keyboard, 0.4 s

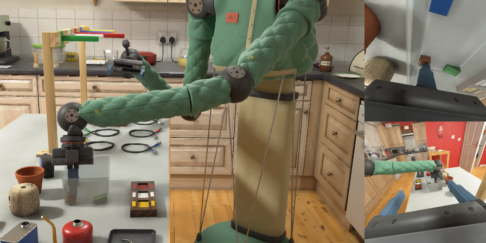R -208 237 1575, 1 15 -99, -99 -11 -3, 110. L -293 498 1093, 6 93 -37, 99 0 16, 0. Camera 529, 1 26 97, 100 -2 0

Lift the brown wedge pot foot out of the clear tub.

L> d18 w7
